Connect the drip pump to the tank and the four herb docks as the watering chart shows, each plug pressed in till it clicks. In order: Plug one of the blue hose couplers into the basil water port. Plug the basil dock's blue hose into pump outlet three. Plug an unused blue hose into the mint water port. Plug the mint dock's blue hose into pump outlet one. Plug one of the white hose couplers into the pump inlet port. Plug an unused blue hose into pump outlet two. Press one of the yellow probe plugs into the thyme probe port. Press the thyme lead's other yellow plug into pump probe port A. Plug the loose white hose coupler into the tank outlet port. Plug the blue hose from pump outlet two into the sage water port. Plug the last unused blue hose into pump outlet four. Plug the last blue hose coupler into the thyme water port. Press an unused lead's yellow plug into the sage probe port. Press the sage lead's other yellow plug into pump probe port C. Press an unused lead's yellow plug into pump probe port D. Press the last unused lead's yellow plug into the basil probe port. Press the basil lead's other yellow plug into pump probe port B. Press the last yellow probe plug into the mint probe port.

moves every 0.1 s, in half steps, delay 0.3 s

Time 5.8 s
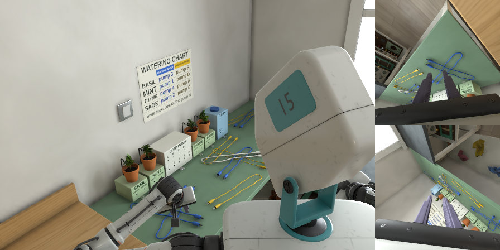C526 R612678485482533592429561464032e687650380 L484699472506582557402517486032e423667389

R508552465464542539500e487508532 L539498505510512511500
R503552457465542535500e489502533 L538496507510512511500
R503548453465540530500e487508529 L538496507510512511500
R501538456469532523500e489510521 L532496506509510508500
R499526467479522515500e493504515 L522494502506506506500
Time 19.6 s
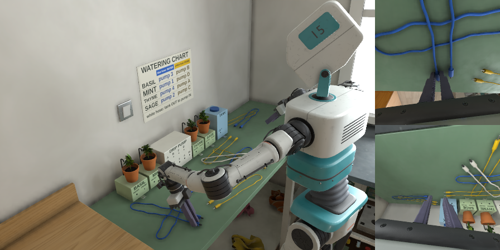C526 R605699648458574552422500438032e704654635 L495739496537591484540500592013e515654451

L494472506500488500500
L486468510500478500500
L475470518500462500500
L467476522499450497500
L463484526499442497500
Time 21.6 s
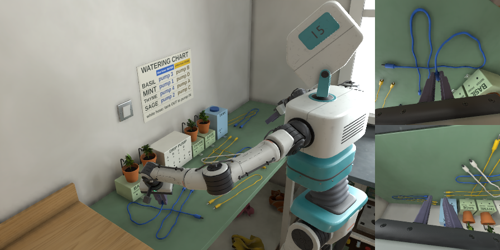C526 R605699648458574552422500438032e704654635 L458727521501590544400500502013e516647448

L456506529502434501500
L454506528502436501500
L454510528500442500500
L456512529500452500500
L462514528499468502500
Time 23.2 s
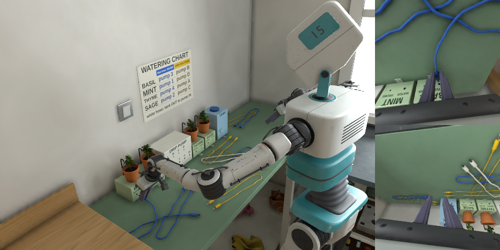C526 R605699648458574552422500438032e704654635 L435734536464589529437500422013e511663464

L492500505
L493500507
L496500507
hold
hold
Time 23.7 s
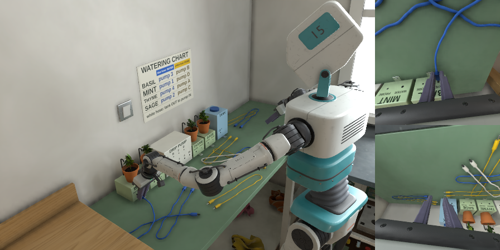C526 R605699648458574552422500438032e704654635 L432733538467591526437500422013e510665471

L492498505
L488498509
L480498513
L475498518
L475498518
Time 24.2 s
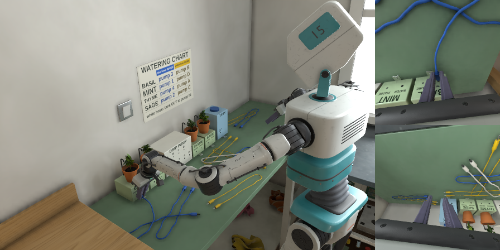C526 R605699648458574552422500438032e704654635 L431733539468591526437500422013e509666473

L478498517
hold
hold
L492498505
L501498498e502492471
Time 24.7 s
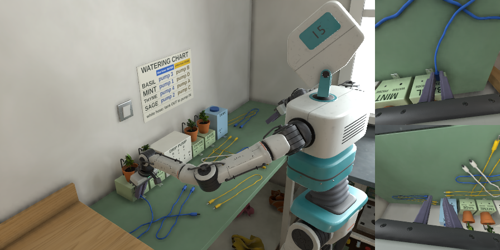C526 R605699648458574552422500438032e704654635 L430733540470592525437500422013e509666477

L502498497
hold
hold
hold
L501498498500500500518
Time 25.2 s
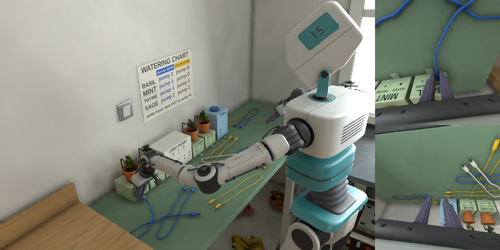C526 R605699648458574552422500438032e704654635 L430733540467591526437500422013e509665474

hold
hold
L502498497
hold
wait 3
L504492498
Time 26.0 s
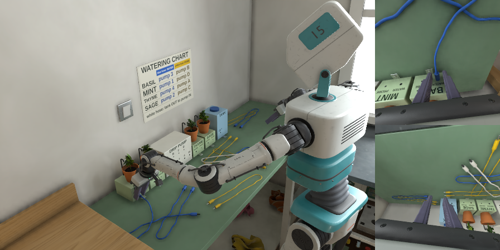C526 R605699648458574552422500438032e704654635 L430733540467591526437500422031e509665473

L509482494500502500500
L517472487500506500500
L528466482500512500500
L537468478501526498500
L544472475499540497500
L550482477498552499500
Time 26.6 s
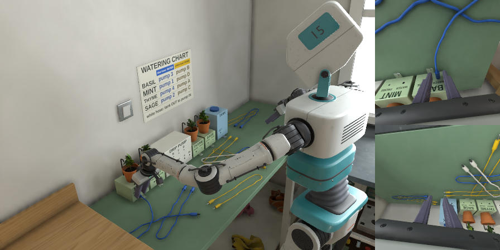C526 R605699648458574552422500438032e704654635 L432729538467591527436500423031e509663469

L551490478500560500500
L554494477501564498500
L554494477499564497500
L554494477499564497500
L552494476500564500500
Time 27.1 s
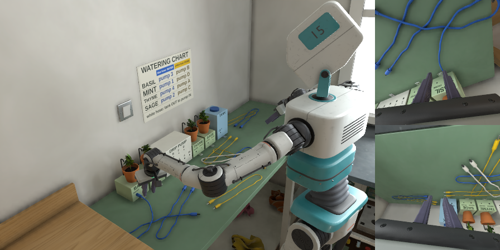C526 R605699648458574552422500438032e704654635 L446723531483591538408499461031e513653454

L554496477500564500500
L555498475498566499500
L555504475498566499500
L552508476500564500500
L552510476500564500500
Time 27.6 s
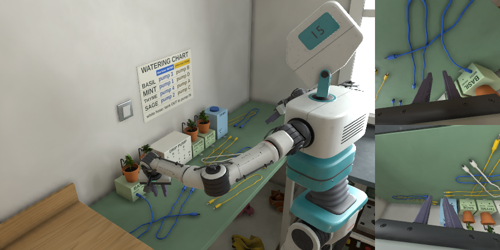C526 R605699648458574552422500438032e704654635 L461721525509591540402500522031e514651451

L552510476498564499500
L552512476498564499500
L552514476500564500500
L552514476500564500500
L552512476498564499500e496498507
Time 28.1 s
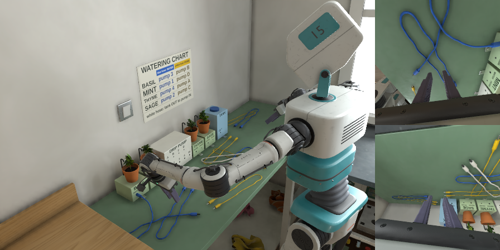C526 R605699648458574552422500438032e704654635 L476723518530591527434500575031e513653453

L545510476498558499500e498496503
L538506481500548500500e501498498
L527508486500534500500e500500500
L517504492500520500500e500502500
hold
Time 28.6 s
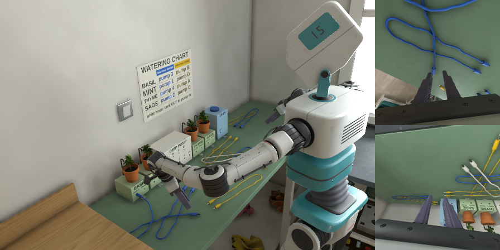C526 R605699648458574552422500438032e704654635 L489727512540591507482500598031e513653454

L501500498500502500500
hold
hold
L502518501
L503534502500502500500
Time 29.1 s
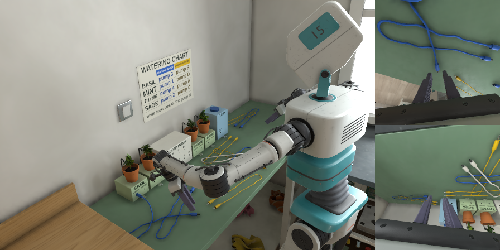C526 R605699648458574552422500438032e704654635 L493727510540592500501500600031e513653453

L502542501
L501540503500502500500
L502532501
L500524500
L500514500
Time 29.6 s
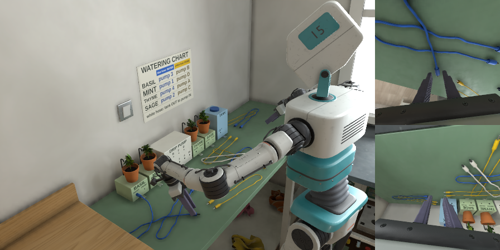C526 R605699648458574552422500438032e704654635 L493736510541591499502500600031e513657455

L500504500
hold
L500502500500500500469
hold
hold
hold
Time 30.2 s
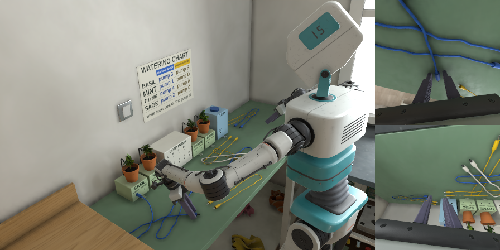C526 R605699648458574552422500438032e704654635 L493739510540591499502500600031e513658456

hold
hold
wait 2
L500492500
L501482503500498500500
L500472512500490500500
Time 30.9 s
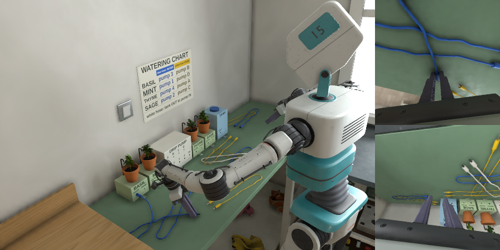C526 R605699648458574552422500438032e704654635 L493739510540592499502500600013e513658456

L500466523500478500500
L498466541501464498500
L499472556501452498500
L499480567499444497500
L497482573501440498500
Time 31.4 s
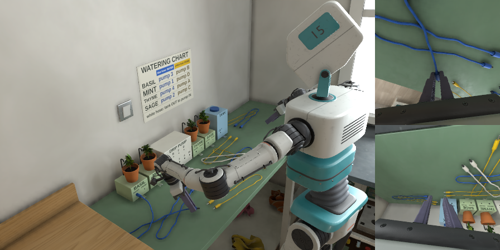C526 R605699648458574552422500438032e704654635 L493732514540592504490500599013e513656455

L497484573501438498500
L497486573501436498500
L499486574503434499500
L497486573503436499500
L495488572503436499500
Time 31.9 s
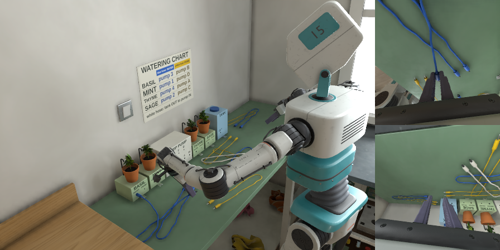C526 R605699648458574552422500438032e704654635 L493727533533591525438501579013e513656455

L496492575500436500500
L497498573500436500500
L497502573503436499500
L497506573503436499500
L497506573502434501500
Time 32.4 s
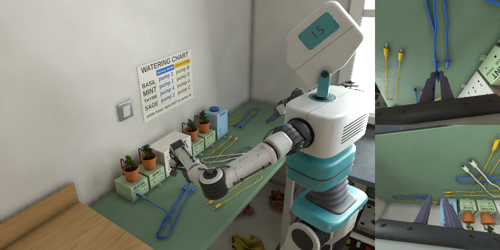C526 R605699648458574552422500438032e704654635 L491724556509590541402500522013e512660458

L497506573502434501500
L495508572502436501500
L494508574502436501500
L494508571502436501500e508538601
L490510566502446501500
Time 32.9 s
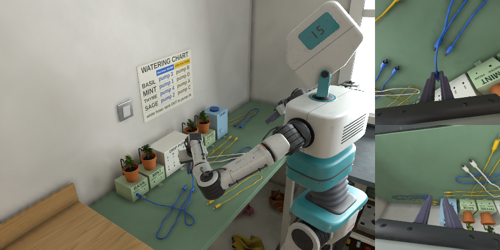C526 R605699648458574552422500438032e704654635 L491726575486590542406500467013e511669470

L485512559502458501500
L481514547502470501500
L477514533499484502500
L480512521500494500500
L485508512
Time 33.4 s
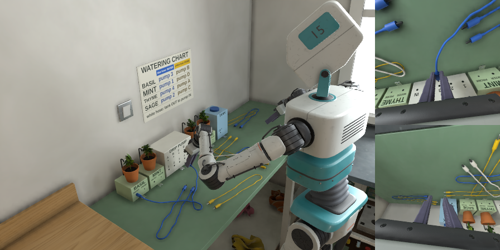C526 R605699648458574552422500438032e704654635 L487729594466589530435500424013e515680500

hold
hold
hold
hold
hold
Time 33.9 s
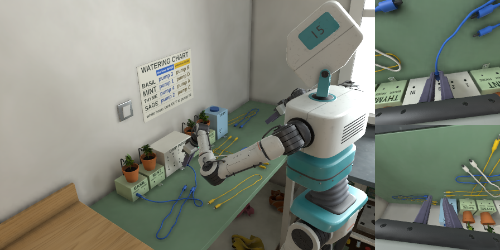C526 R605699648458574552422500438032e704654635 L484731598465589529437500422013e516680504

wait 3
L494500506497498498500
L488500512494498494500
L490498513496500495500
L493498507
L492500505
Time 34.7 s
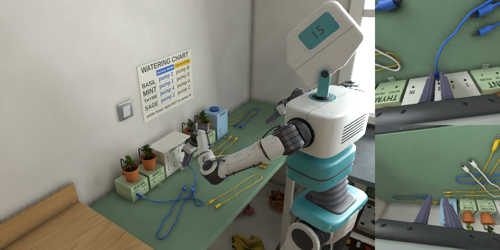C526 R605699648458574552422500438032e704654635 L483731599467591526438500422013e516679507

L490498508
L486498510
L484500514
L481500516
L480500518
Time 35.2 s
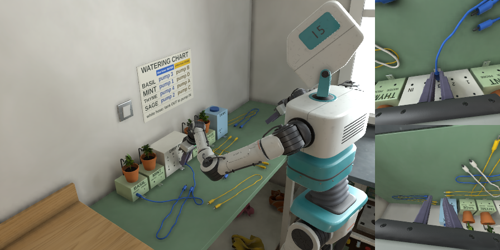C526 R605699648458574552422500438032e704654635 L481731600468591526438500422013e516678510

L478500520
L480500518
hold
hold
L493500507
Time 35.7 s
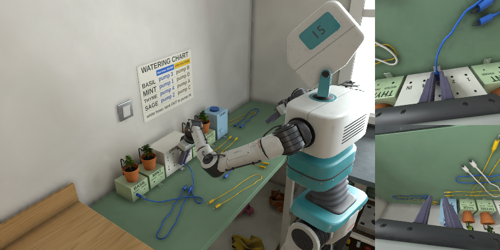C526 R605699648458574552422500438032e704654635 L479731602469592524438499422013e516677513

L502500501
L503500499
hold
hold
hold
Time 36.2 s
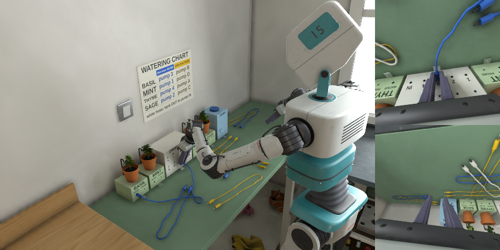C526 R605699648458574552422500438032e704654635 L479731602467591526438500422013e516678512

L503500499500500500518
hold
hold
hold
hold
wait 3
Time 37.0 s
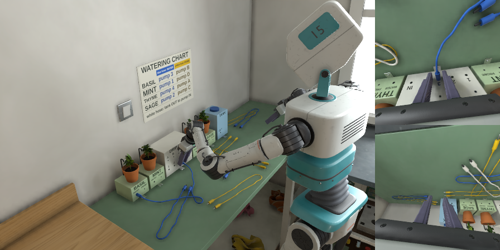C526 R605699648458574552422500438032e704654635 L479731602467591526437500422031e516678511

L505492496
L510482492500502500500
L513472482500508500500
L513466471500514500500
L513468456500526500500
L510476442498542499500
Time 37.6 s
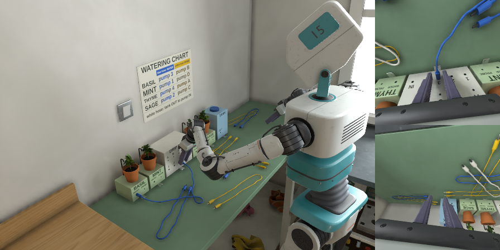C526 R605699648458574552422500438032e704654635 L481727599468591527435500424031e515677508

L504488432499554497500
L500498427499562497500e485470399
L498506423498566499500
L498510423498568499500
L498516426499568497500
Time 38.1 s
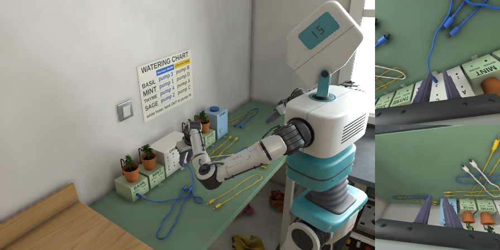C526 R605699648458574552422500437032e705654635 L483722583482591537410500457031e510672485

L497518428500564500500
L498518435500558500500
L497516444498550499500
L499514460498536499500
L501508475500524500500
